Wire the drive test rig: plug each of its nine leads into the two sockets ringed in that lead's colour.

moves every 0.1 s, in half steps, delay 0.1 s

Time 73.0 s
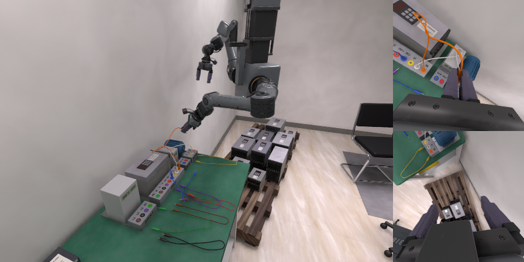C526 R509586628484598492426493567094e560509702 L475639534432568528510471595010e565577455

L516548569495516538500
L522550554494512536500
L525556544493510534500
L528560537493508532500
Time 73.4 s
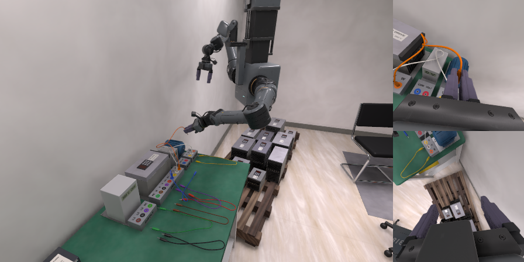C526 R509586628484598492426493567094e559509702 L478648548420550534527479594010e563588456

L531568533493508532500
L533584533493506532500
L532594531492504531500e481610558
L526592525494504524500e486592556
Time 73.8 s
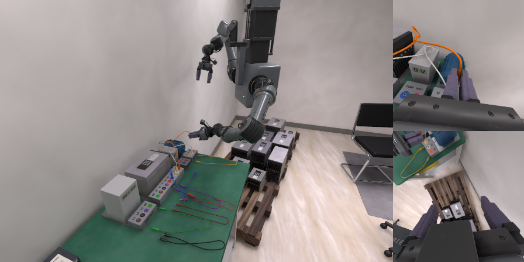C526 R509586628484598492426493567094e559509702 L484663556413533537536491593010e560609463

L517582517495502517500e493568545
L509562507
L503542503499500503500
L499520498
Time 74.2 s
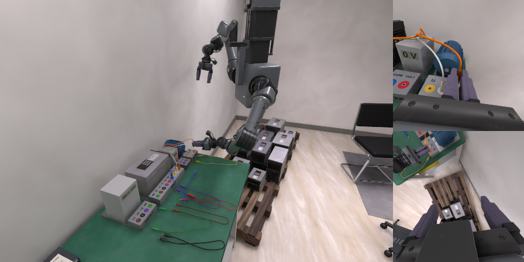C526 R509586628483598492426493567094e560509702 L489680560410522537538500592010e558624473

hold
hold
hold
L499506503
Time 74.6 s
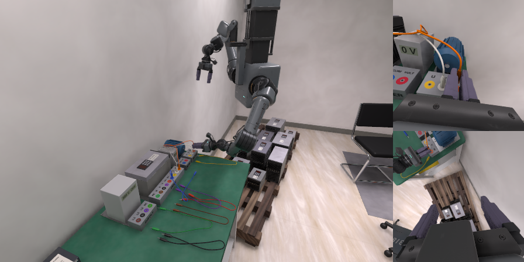C526 R509586628484598492426493567094e559509702 L489683560410522537538500592010e558626474

L498512501
L498514501
L500514500
L504514499
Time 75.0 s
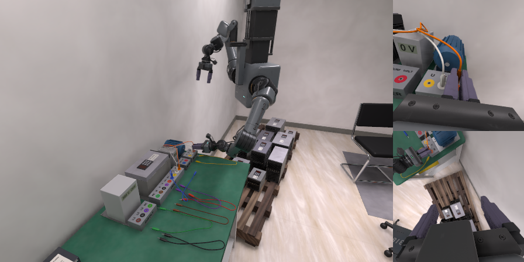C526 R509586628484598492426493567094e559509702 L488685560410522537538500592010e558627475

L508516499
hold
hold
hold
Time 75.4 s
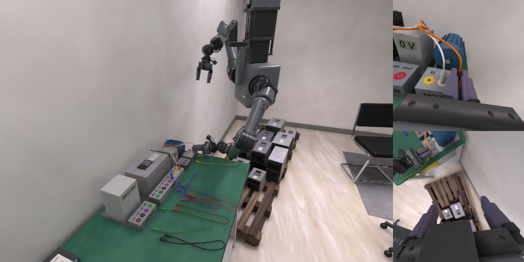C526 R509586628483598492426493567094e559509702 L488687560410521537538500593010e558628476

L504514501
L504524499499500496500
L504526501
L506526500496500495500
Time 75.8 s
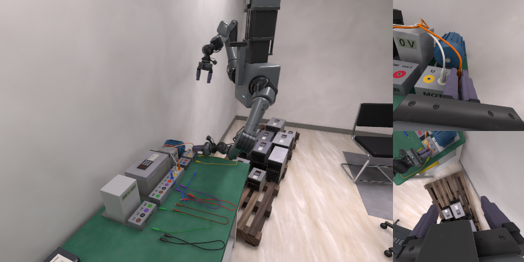C526 R509586628483598492426493567094e559509702 L488688560410521537538500593010e558629476

L508526499
L508524499498500494500
L506518498
L504510499497500497500
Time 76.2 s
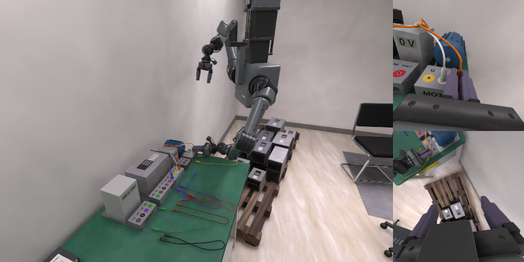C526 R509587628483598492426493567094e559509702 L489689560409519537538500593010e559630477

L502510499
hold
L502510499499500496500
hold
hold
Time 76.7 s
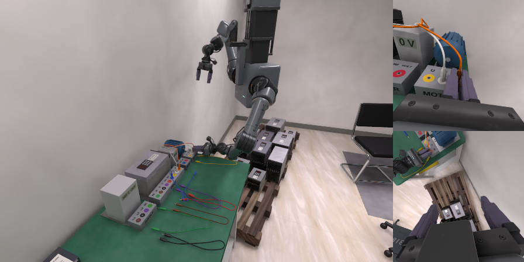C526 R509586628484598492426493567094e559509702 L489689560409520537538500592010e559630477

L502504499499500498500
L500500500500500500510
L500500500500500500509
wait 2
L504496499e496496499
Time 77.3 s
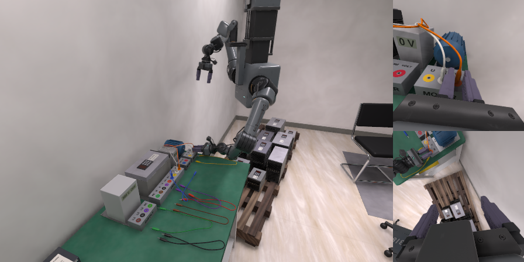C526 R509586628484598492426493567094e560509702 L488689560409520537538500592019e559630476

L514476493504500499500e501482485
L527454486510500492500e519470463
L537436480529500479500e548452438
L540426475545500465506e561430427
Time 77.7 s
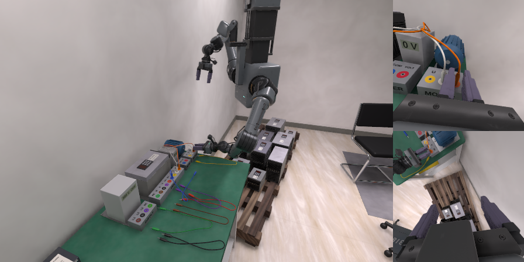C526 R509587628484598492426493567094e560509702 L493682558410522538538492592019e563623469

L531432474556498454500e553412430
L518446474559496447500e547406441
L507462466555492440500
L497474450549488435500
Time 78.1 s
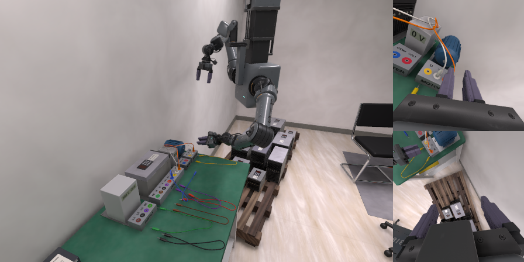C526 R509586628484598492426493567094e560509703 L498669553418533547527450582025e572609458

L488484436543482431500
L480492426535480428500
L475498418527476427500
L472504410521472422500
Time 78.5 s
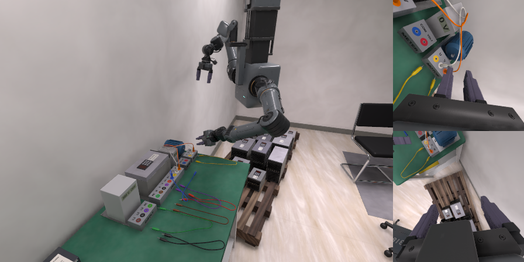C526 R509586628484598492426493567094e560509703 L496665538437557552477422559025e583588450

L471512408514468422500
L471518408506466423500e438472510
L478536415494466424500e408474521
L485554423484468425500e387484534
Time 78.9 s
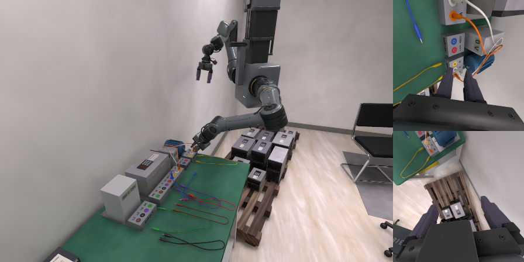C526 R509586628484598492426493567094e559509702 L490668518465582545426446540025e572582452

L499572443474476435500e383496547
L508580463470486447500e384508555
L512572481474494463500e408514550
L511554494482500479500e437512538
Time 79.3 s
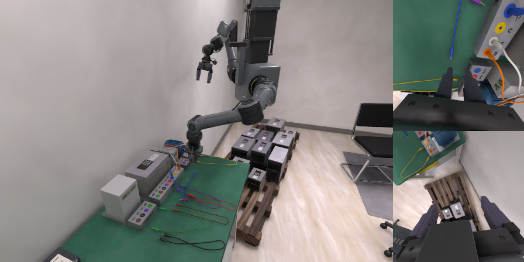C526 R509586628483598492426493567094e560509702 L491683507500597526406491532025e550583462

L508532497490502491500
hold
hold
hold
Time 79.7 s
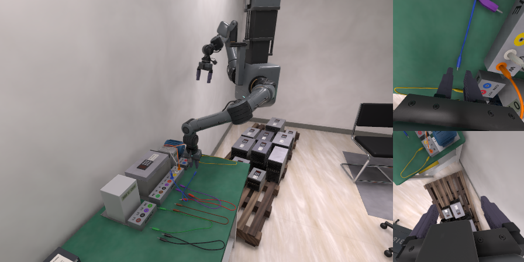C526 R509586628484598492426493567094e560510702 L492688506506598520405499532025e546584465

L499514503
L499528503
L501540502497500499500
L500544500
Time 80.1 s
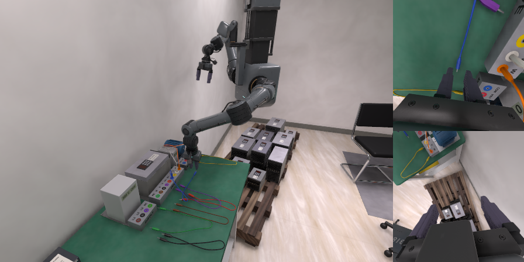C526 R509586628484598492426493567094e560510702 L492691507506598520405499532025e545586465

L500544500
L500540500
L500532500
L500520500
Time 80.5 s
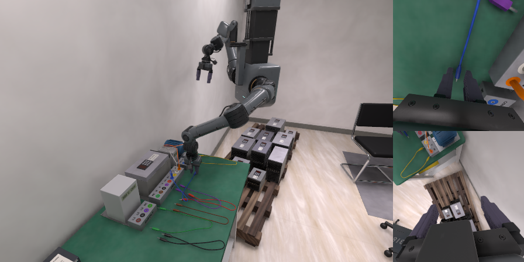C526 R509586628484598492426493567094e560510702 L492702507507598519405500533025e542591468

L499510498
hold
L500500500
L501500502500500500475
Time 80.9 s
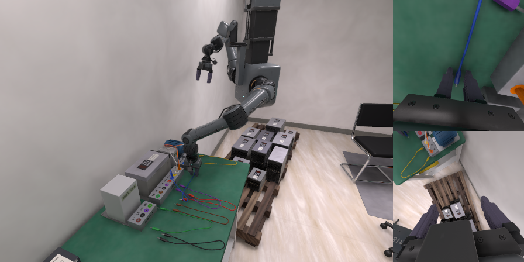C526 R509586628484598492426493567094e560510702 L492703507507598519405500532025e542592469

L500500500
hold
hold
hold
hold
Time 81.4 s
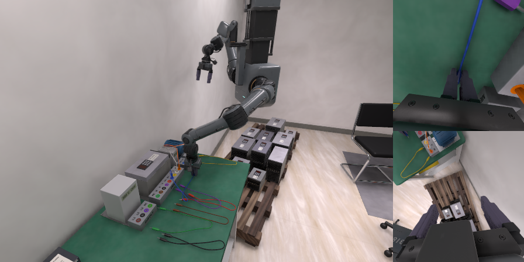C526 R509586628484598492426493567094e560510702 L492703507507598519405500532011e542592469

hold
hold
L495474491501504502500
L489444481500508506500
L482416468499516515500
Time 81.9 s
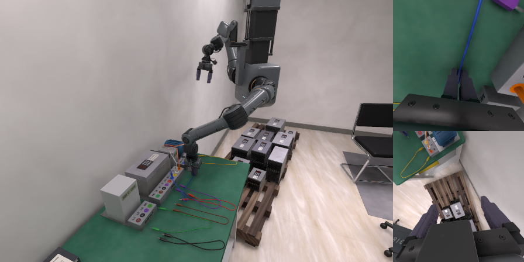C526 R509586629484598492426493567094e560510702 L491700506506598519406499534010e544589467

L480400463499528526500e553442459
L475388460497542537500e568438454
L471382462491552546500
L465382468485560548500
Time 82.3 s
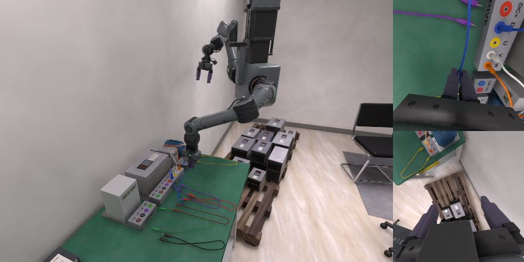C526 R509586628484598492426493567094e560509703 L486677497487598518420480557010e559577457

L456386478480564545500
L438392495474566535500
L426400512468568524500
L415420535466568517500e431448538
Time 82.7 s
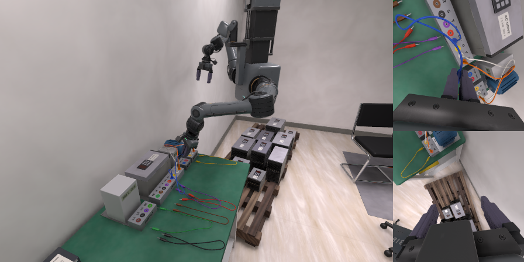C526 R509587628484598492426493567094e560509703 L477655493467593514458472587010e565571455

L417450553468566518500e426456544
L447498566481556537500
L487540571494546555500
L520558561505532560500
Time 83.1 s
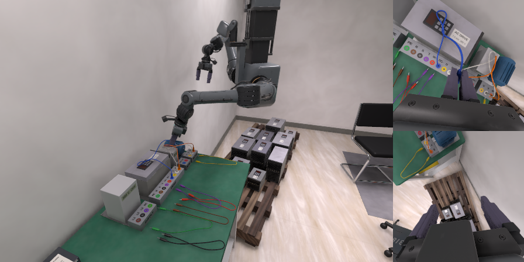C526 R508586628483598492426493567094e559509702 L460646506452587514513491599010e558569458

L528558549512520557500
L529558540515514554500
L532562535514510550500
L533566533513508548500
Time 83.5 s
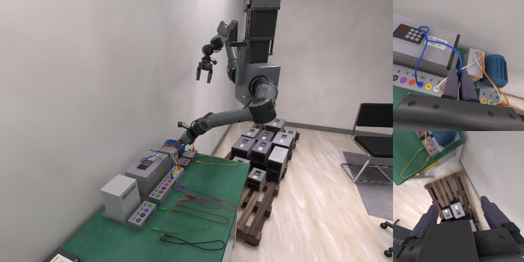C526 R509586628484598492426493567094e560509702 L465657516427563527530494595010e569581453

L532570529513506546500e488580515
L530576523509504543500e470590528
L526580520507502538500e466594536
L522570513504502524500e480582533
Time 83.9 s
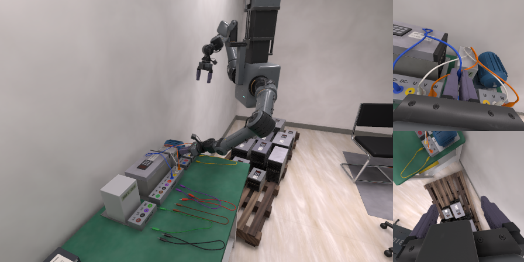C526 R509586628484598492426493567094e560509702 L471672523413533536537498593010e567598456

L513550506502500512500e497558522
L504524501e504530511
L502508499
hold
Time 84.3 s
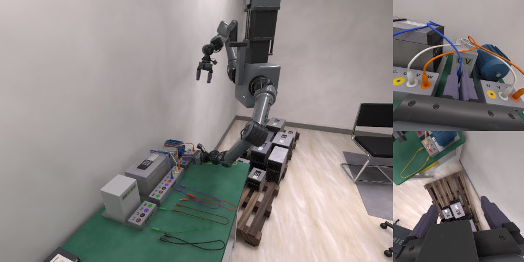C526 R509586628484598492426493567094e560509702 L474683525410521537538501592010e565611461

hold
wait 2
L500506500
L499512498
L500514500
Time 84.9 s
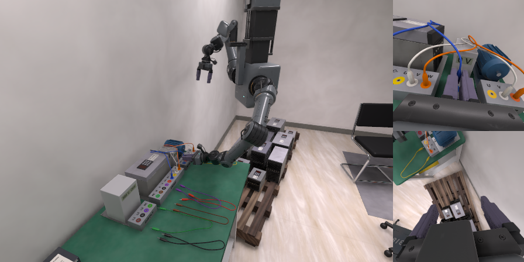C526 R509586628484598492426493567094e559509702 L474683525410522537538501592010e565611461

L501514502
L504514501
L506514500
L507512502
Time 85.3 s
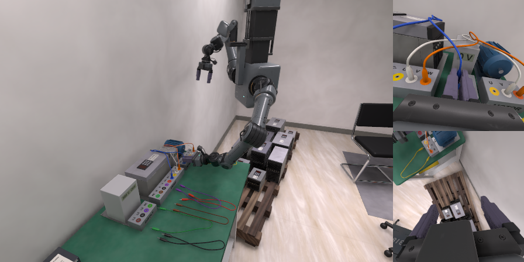C526 R509586628483598492426493567094e559509702 L474686525410521537538501593010e565613462

hold
hold
L504516501
L503524501
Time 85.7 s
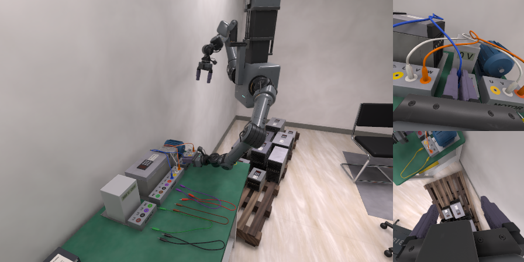C526 R509586628483598492426493567094e559509702 L474687525409521537538501593010e565614463

L504526501498500494500
L507526502
L507526502
L507526502498500494500
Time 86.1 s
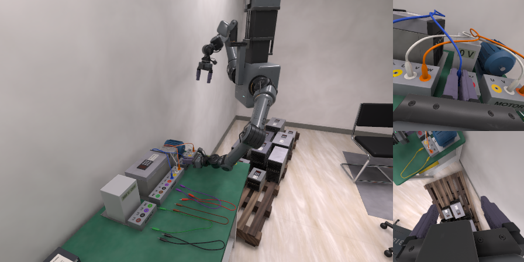C526 R509586628483598492426493567094e559509702 L474689525409520537538501593010e564616464

L504518501
L503512501499500496500
L503510501
hold
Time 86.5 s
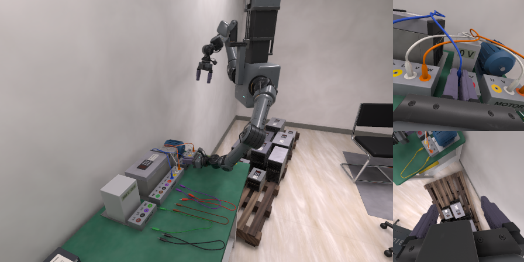C526 R509587628484598492426493567094e559509702 L474689525409519537538500593010e564616464

hold
L501506502499500498500
L501502502500500500510
L500500500500500500509
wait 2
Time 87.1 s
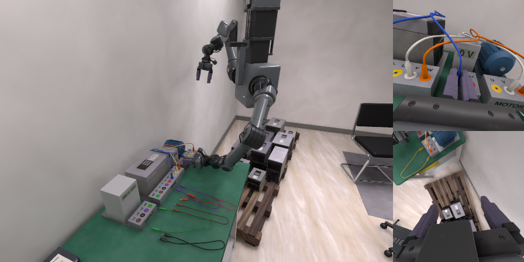C526 R509586628484598492426493567094e559509702 L474689525409519537538500593011e564616464

L502498499
L513478495502500499500
L528454488507498495500
L541432479524494483500e548436455
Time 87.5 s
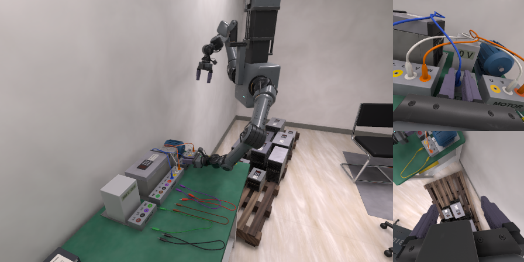C526 R509586628483598492426493567094e559509702 L475687524409519537538500593019e566614463

L545420477541490472506
L536428483553484464500
L527446492561480457500
L518466502562476454500
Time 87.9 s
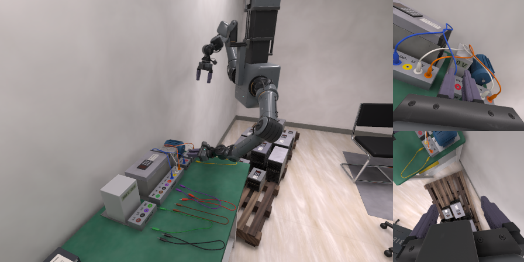C526 R509586628484598492426493567094e560510702 L484671520411527536527468591019e579600453

L513480508560474453500
L512490510559472451500
L511494513557468452500
L512498517555464452500
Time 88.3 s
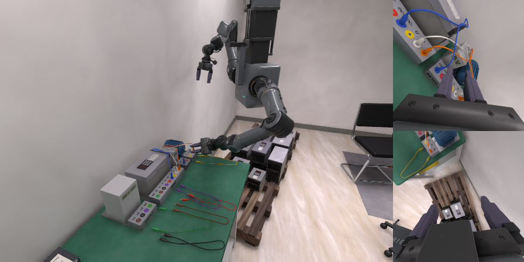C526 R509586628484598492426493567094e560509702 L487666521416542535491427568025e587593451

L511500519553460451500
L511502519551456452500e482482498
L512504521551454452500e473486501
L512504521547452453500
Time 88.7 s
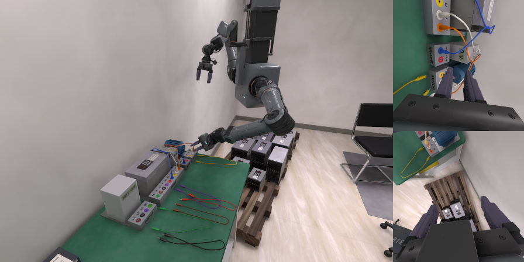C526 R509586628484598492426493567094e560509702 L490666526426560530443420520025e584589450

L513506523544450452500
L513508525542446453500
L513512525538442452500
L513516525534440454500
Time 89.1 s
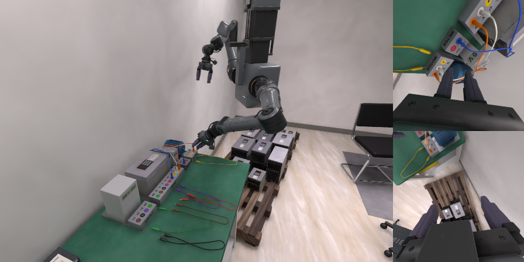C526 R509586628484598492426493567094e560509702 L493667531439575526422446469025e573588452

L513522525530438453500
L515532524525436451500e405496537
L513542523518438451500e402498546
L512558521509444454500e405512556
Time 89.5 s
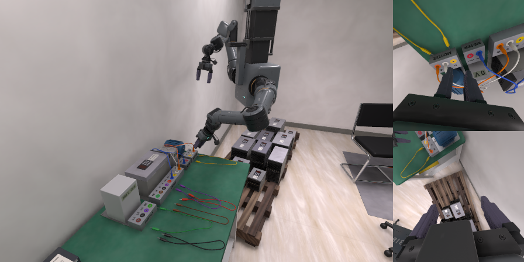C526 R509586628484598492426493567094e560509702 L496672536455587519431479431025e559588457

L511570517501454457500e415522558
L508564510497472469500
L503548503495488481500
L502526499
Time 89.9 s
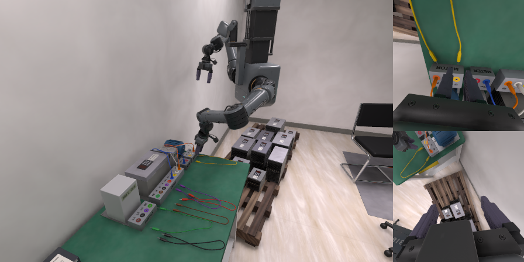C526 R509586628483598492426493567094e560509702 L498686539479597510455499411025e541593470

L500508500499500496500
hold
hold
L500512500
